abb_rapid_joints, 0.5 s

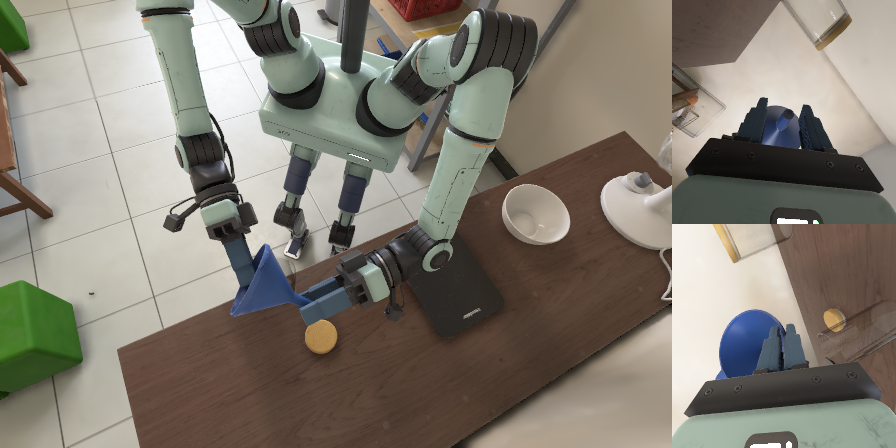R joints -14 25 -6 117 130 35 113, 481 9 168, 68 66 -32, -36 -8 -93, 9. L joints -12 29 -29 112 114 66 150, 498 116 176, 71 -70 -10, 46 35 81, 45. Torso joints 290. Camera 640 158 750, -46 -7 -89, -32 94 9
T_ROB_R: MoveAbsJ [-14.2,25.2,-5.6,116.5,130.0,34.6,113.0], vmax, fine, tool0;
T_ROB_R: g_MoveTo 9.3;
T_ROB_L: MoveAbsJ [-11.8,29.1,-28.6,111.8,113.9,66.4,150.3], vmax, fine, tool0;
T_ROB_L: g_MoveTo 45.2;
Set_torso [290.5];

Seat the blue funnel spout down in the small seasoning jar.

T_ROB_R: MoveAbsJ [-13.0,23.5,-5.3,115.3,123.0,32.3,115.2], vmax, fine, tool0;
T_ROB_R: g_MoveTo 0.0;
T_ROB_L: MoveAbsJ [-8.1,26.2,-30.5,115.0,109.2,70.4,150.2], vmax, fine, tool0;
T_ROB_L: g_MoveTo 83.7;
